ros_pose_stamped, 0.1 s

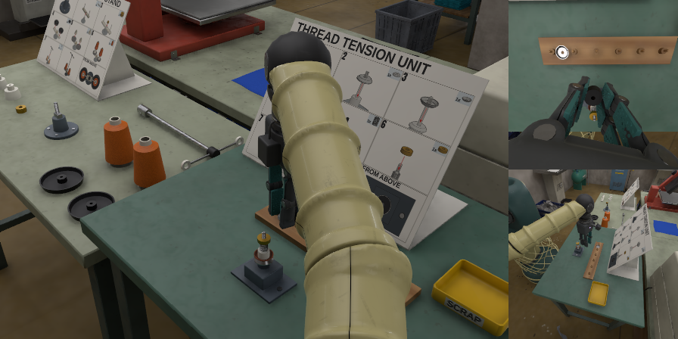R 743 -211 111, 0 1 -100, -28 -96 -1, 24. Camera 251 -683 620, 56 63 -54, 75 -67 0
pose: {position: {x: 0.7435, y: -0.2111, z: 0.1112}, orientation: {x: -0.990, y: 0.144, z: 0.001, w: 0.003}}
gripper: {position: 0.0243}

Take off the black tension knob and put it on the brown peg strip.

pose: {position: {x: 0.7698, y: -0.2093, z: 0.0978}, orientation: {x: -0.940, y: 0.342, z: 0.000, w: 0.003}}
gripper: {position: 0.0174}
